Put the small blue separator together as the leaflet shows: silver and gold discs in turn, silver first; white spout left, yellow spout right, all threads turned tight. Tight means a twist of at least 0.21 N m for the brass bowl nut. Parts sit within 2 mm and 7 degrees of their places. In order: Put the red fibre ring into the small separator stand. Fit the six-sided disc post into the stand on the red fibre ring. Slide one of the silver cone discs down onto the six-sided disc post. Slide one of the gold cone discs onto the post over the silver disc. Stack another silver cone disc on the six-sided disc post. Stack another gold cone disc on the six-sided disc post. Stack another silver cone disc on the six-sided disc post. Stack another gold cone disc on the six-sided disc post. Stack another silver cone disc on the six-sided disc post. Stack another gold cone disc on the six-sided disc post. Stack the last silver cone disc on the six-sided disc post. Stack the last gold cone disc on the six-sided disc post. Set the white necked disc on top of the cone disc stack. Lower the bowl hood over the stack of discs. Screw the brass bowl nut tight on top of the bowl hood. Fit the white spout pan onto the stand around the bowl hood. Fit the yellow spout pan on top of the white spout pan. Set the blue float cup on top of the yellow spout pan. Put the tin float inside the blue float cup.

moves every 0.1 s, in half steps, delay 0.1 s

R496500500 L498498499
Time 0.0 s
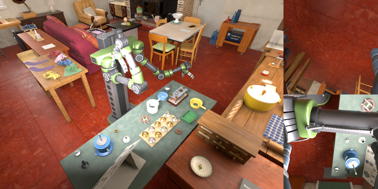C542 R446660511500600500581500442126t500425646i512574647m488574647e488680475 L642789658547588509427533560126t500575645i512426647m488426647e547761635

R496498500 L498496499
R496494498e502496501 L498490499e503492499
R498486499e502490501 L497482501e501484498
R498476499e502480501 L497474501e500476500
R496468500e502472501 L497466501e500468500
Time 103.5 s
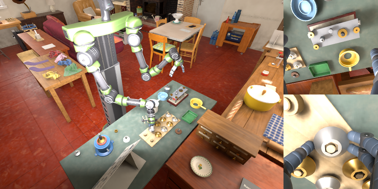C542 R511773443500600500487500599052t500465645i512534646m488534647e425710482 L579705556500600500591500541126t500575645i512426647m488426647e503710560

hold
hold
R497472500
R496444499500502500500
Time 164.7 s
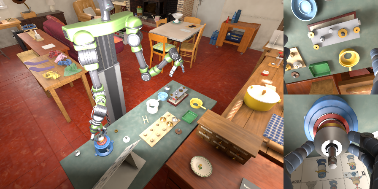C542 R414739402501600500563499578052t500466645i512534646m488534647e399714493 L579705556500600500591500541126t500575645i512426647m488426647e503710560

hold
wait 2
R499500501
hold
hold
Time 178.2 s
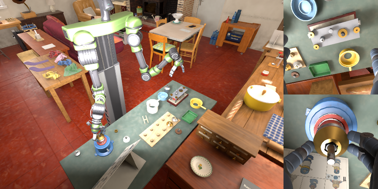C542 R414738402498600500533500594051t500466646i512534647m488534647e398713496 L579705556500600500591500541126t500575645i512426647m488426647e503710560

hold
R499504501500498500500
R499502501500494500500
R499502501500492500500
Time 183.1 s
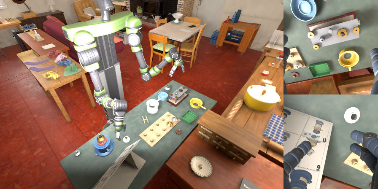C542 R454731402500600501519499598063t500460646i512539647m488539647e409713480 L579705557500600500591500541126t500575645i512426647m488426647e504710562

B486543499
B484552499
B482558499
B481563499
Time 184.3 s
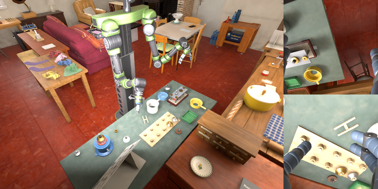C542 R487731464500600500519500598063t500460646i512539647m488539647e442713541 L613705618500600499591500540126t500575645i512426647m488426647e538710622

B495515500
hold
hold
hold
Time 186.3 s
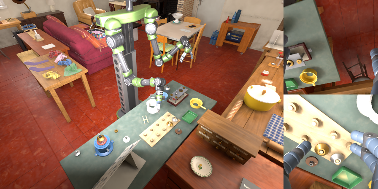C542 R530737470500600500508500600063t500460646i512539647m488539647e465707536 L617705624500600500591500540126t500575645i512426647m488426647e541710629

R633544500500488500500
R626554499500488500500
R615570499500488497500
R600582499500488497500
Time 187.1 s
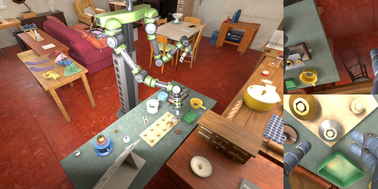C542 R567758470499600501494499600063t500460646i512539647m488539647e490692528 L617705624500600500591500540126t500575645i512426647m488426647e541710629

hold
hold
hold
R499524499
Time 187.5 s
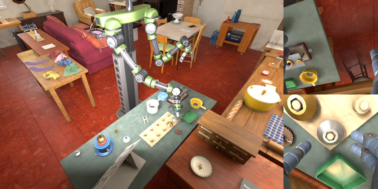C542 R567762469500600500493500600063t500460646i512539647m488539647e491692528 L617705624500600500591500540126t500575645i512426647m488426647e541710629

R499548499
R499562499
R497556500
R497536500
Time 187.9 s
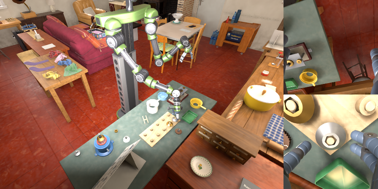C542 R567768469500600500493499600063t500460646i512539647m488539647e492690527 L617705624500600500591500540126t500575645i512426647m488426647e541710629

hold
hold
hold
R497498500
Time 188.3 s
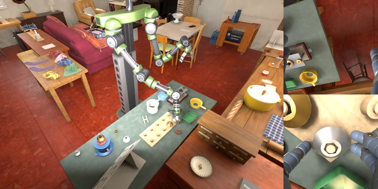C542 R567773469500600500493500600063t500460646i512539647m488539647e494688526 L617705624500600500591500540126t500575645i512426647m488426647e541710629

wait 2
Rt500505500i500495500m500495500
hold
Rt500505500i500495500m500495500
R497498500t500501500i500499500m500499500
Rt500504499i500497499m500496499
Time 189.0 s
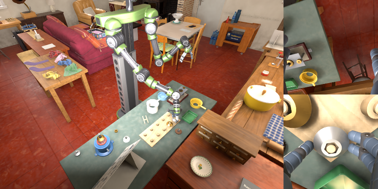C542 R567773469500600500493500600054t500464646i512535647m488535647e494688526 L617705624500600500591500540126t500575645i512426647m488426647e541710629

Rt500505499
Ri500496500m500496499
Rm500496499
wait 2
R496472502
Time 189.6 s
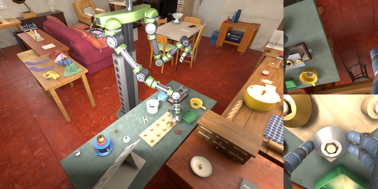C542 R567773469500600500493500600052t500465645i512534647m488534647e494688526 L617705624500600500591500540126t500575645i512426647m488426647e541710629

R493444499500502500500
R473416491500510500500
R450406480500518500500
R423406468500524500500
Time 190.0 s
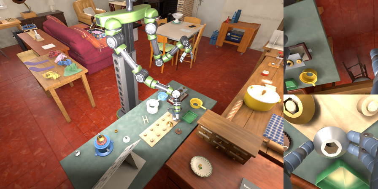C542 R566766469500600500494500600052t500465645i512534647m488534646e491691527 L617705624500600500591500540126t500575645i512426647m488426647e541710629

R406412462500526500500
R394422457500526500500
R389428454500526500500
R386434451501526501500
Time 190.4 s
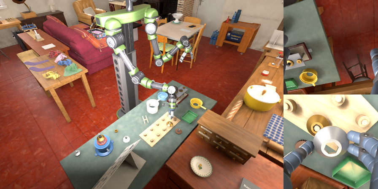C542 R553751463501600500508500600052t500465645i512534647m488534646e481698528 L617705624500600500591500540126t500575645i512426647m488426647e541710629

R386436451501526501500
R384440450500528503500
R383442451499528501500
R382446450499528501500
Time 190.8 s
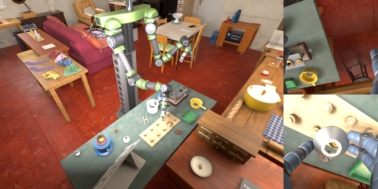C542 R534740455501600500523500597052t500465645i512534647m488534646e473701527 L617705624500600500591500540126t500575645i512426647m488426647e541710629

R380448452500526500500
R380450449501526501500
R380450449501526501500
R380452449500528503500
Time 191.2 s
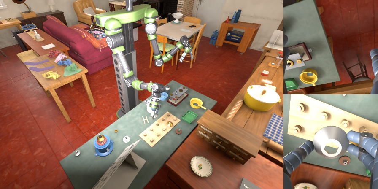C542 R514731446501600500539500592052t500465645i512534647m488534646e466703524 L617705624500600500591500540126t500575645i512426647m488426647e541710629

R379454450499528501500
R377456449499526501500
R377460449500526500500
R377460449500526500500
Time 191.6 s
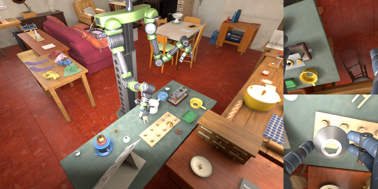C542 R494724437500600500553500585052t500465645i512534647m488534646e461703520 L617705624500600500591500540126t500575645i512426647m488426647e541710629

R377462449500528500500
R376466447499528501500
R374468449499528501500
R374470449500526503500
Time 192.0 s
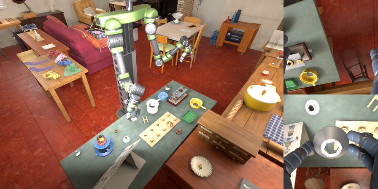C542 R476718429501600500564500577052t500465645i512534647m488534646e456701513 L617705624500600500591500540126t500575645i512426647m488426647e541710629

R374474449501526501500
R376478447500526500500
R373482447500526500500
R373488447499526501500
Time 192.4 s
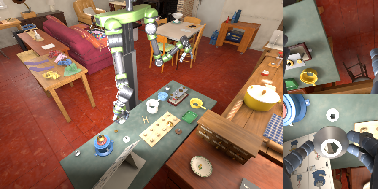C542 R453713419500600500576500565052t500465645i512534647m488534646e449697505 L617705624500600500591500540126t500575645i512426647m488426647e541710629

R373494447499528501500
R374508449499528501500
R377520449499526501500
R390546456499526501500
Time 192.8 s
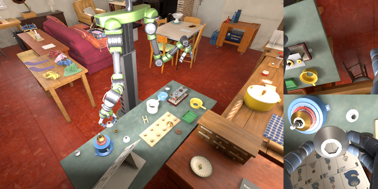C542 R431712410500600500586500552052t500465645i512534647m488534646e441692497 L617705624500600500591500540126t500575645i512426647m488426647e541710629

R406570462499526501500
R439594477499520501500
R467602488499514501500
R490592499
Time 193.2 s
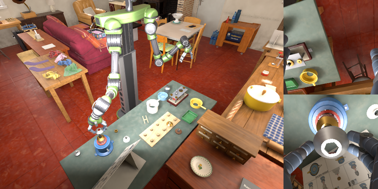C542 R416721403500600500592500540052t500465645i512534647m488534646e435688493 L617705624500600500591500540126t500575645i512426647m488426647e541710629

R500572503
R502542504
hold
hold
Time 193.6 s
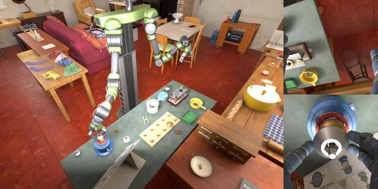C542 R413736402499600500593500536052t500465645i512534647m488534646e434690494 L617705623500600500591500540126t500575645i512426647m488426647e541710629

hold
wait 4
R502496504
hold
hold
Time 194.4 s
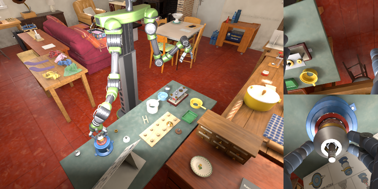C542 R413737402499600500593501536052t500465645i512534647m488534646e434690495 L617705624500600500591500540126t500575645i512426647m488426647e541710629

hold
R500500503501500499500
R500502503504500498500
R500506503
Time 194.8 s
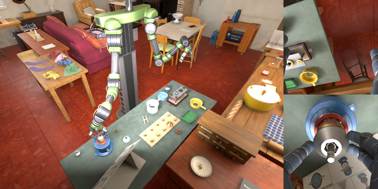C542 R414737402500600500593500536052t500465645i512534647m488534646e435690495 L617705624500600500591500540126t500575645i512426647m488426647e541710629

R499506501503500500500
R499504501503500500500
hold
R500498503
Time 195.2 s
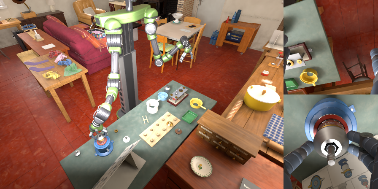C542 R414738402500600503593499536052t500465645i512534647m488534646e434689494 L617705624500600500591500540126t500575645i512426647m488426647e541710629

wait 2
R501498501
R501500501
hold
R500502500
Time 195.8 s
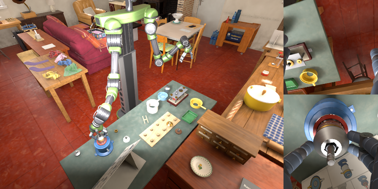C542 R414738402500600503593499536052t500465645i512534647m488534646e434689493 L617705624500600500591500540126t500575645i512426647m488426647e541710629

R499502501500496500500
R500500503500494500500
R500500503500502500500
R500498503499512501500
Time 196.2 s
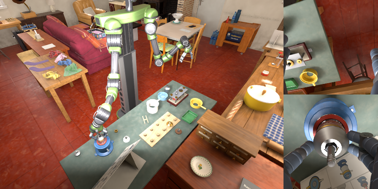C542 R414739402500600503593499537052t500465645i512533647m488534646e434689493 L617705624500600500591500540126t500575645i512426647m488426647e541710629

R500500503499510501500
R500500503500500500500
R500502503
hold
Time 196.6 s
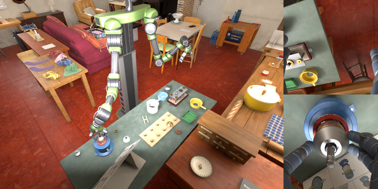C542 R414739402500600503594499534052t500465645i512533647m488534646e435688493 L617705623500600500591500540126t500575645i512426647m488426647e541710629

hold
hold
R500504503
R500508503t500503500i500498499m500498500
R500510503t500501500i500499500m500499500
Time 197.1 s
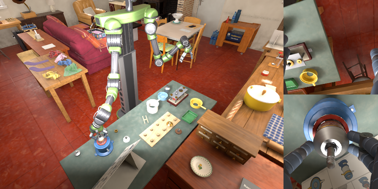C542 R414740402500600503594499535052t500465645i512533647m488534646e434688493 L617705624500600500591500540126t500575645i512426647m488426647e541710629

Rt500499500i500501500m500501500
R499500501t500498500i500502500m500502500
Rt500497500i500504500m500504500
Rm500503500
Ri500503500
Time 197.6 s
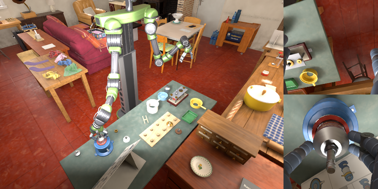C542 R414741402500600503594499535056t500463645i512535647m488536646e434688493 L617705624500600500591500540126t500575645i512426647m488426647e541710629

hold
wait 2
R500472503
R500446503
R504416504497496500500
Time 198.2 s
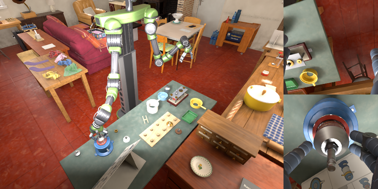C542 R414741402500600503594499535059t500461645i512538647m488537646e434688493 L617705624500600500591500540126t500575645i512426647m488426647e541710629

R511404508497492500500t500498500i500502500m500502500
R539400518499486499500
R569408530500480500500i500501500
R600430540500476500500
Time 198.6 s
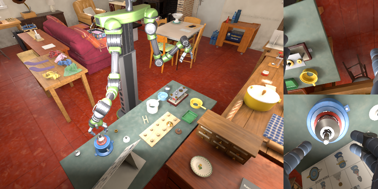C542 R417724403500600502592499540062t500460645i512539647m488539646e435689493 L617705624500600500591500540126t500575645i512426647m488426647e541710629

R620454548500476500500
R628478554500476500500
R631492554500476500500
R631506554501474499500
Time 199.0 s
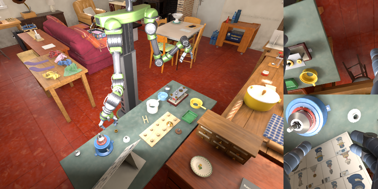C542 R434717410499600501586500551063t500460645i512539647m488539646e443693498 L617705624500600500591500540126t500575645i512426647m488426647e541710629

R631514554501474499500
R630520552501476499500
R630524552499476499500
R630530552499476499500
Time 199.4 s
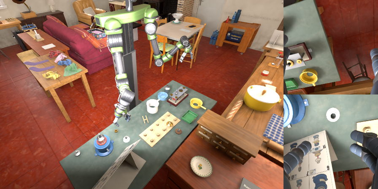C542 R456719419499600501577500563063t500460645i512539647m488539646e451697506 L617705624500600500591500540126t500575645i512426647m488426647e541710629

R630532552499474499500
R628536551501474499500
R626536551501476499500
R626540551501476499500
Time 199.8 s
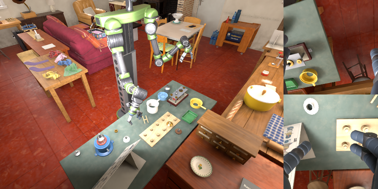C542 R481725428499600501566500575063t500460645i512539647m488539646e458700513 L617705624500600500591500540126t500575645i512426647m488426647e541710629

R626542551499476499500
R626544551499474499500
R626546551499474499500
R624546550500474497500
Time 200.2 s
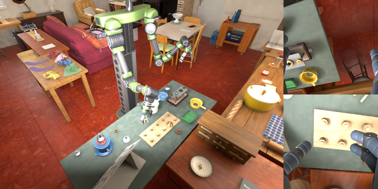C542 R503732437499600500555500584063t500460645i512539647m488539646e464701518 L617705624500600500591500540126t500575645i512426647m488426647e541710629

R623548548500476497500
R621550550500476497500
R621554550500476497500
R620556548499474499500
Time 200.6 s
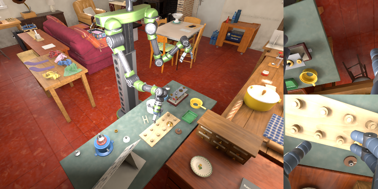C542 R524741445499600500542500591063t500460645i512539647m488539646e471700521 L617705624500600500591500540126t500575645i512426647m488426647e541710629

R618558547499474499500
R616562547499474499500
R610566544500476497500
R583568535500480497500
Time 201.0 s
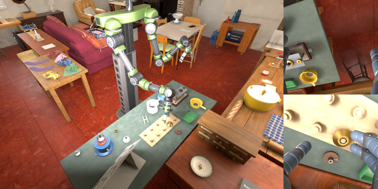C542 R544751453499600500528501596063t500460645i512539647m488539646e480697523 L617705624500600500591500540126t500575645i512426647m488426647e541710629

R551566522500484497500
R520546511500490497500
R506524506
hold
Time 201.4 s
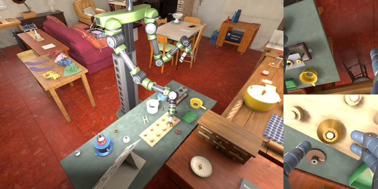C542 R553761456500600500520500598063t500460645i512539647m488539646e486693523 L617705624500600500591500540126t500575645i512426647m488426647e541710629

hold
R497498500
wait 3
R496498499
R494498497
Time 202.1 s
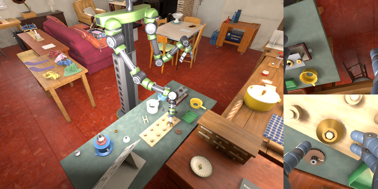C542 R553762456501600500519500598063t500460645i512539647m488539646e486693523 L617705624500600500591500540126t500575645i512426647m488426647e541710629

hold
hold
hold
R497524500
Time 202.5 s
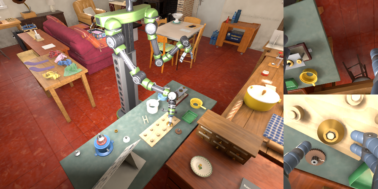C542 R553761456501600500519500598063t500460645i512539647m488539646e486693523 L617705624500600500591500540126t500575645i512426647m488426647e541710629

R497548500
R497562500
R497558500
R497540500500498500500
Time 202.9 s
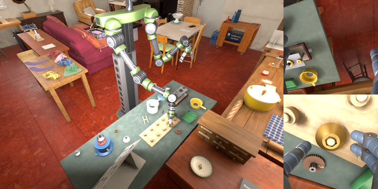C542 R553769456500600500519500598063t500460645i512539647m488539646e487691522 L617705624500600500591500540126t500575645i512426647m488426647e541710629

hold
hold
hold
R497498503
hold
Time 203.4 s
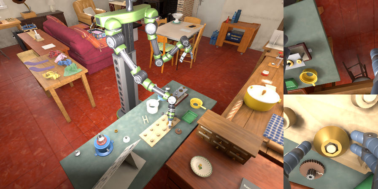C542 R553773456500600500518500598063t500460645i512539647m488539646e489690521 L617705624500600500591500540126t500575645i512426647m488426647e541710629

Rt500505500i500495500m500495500
hold
Rt500505500i500495500m500495500
Rt500501500i500499500m500499500
Rt500504500i500497500m500497500
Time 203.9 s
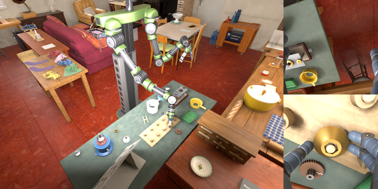C542 R553773456500600500518500598054t500464645i512535647m488535646e489690521 L617705624500600500591500540126t500575645i512426647m488426647e541710629

hold
Rt500505500i500496500m500496500
Rt500505499m500496499
Ri500496499m500495499
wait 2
R497472500500502500500
R493442499
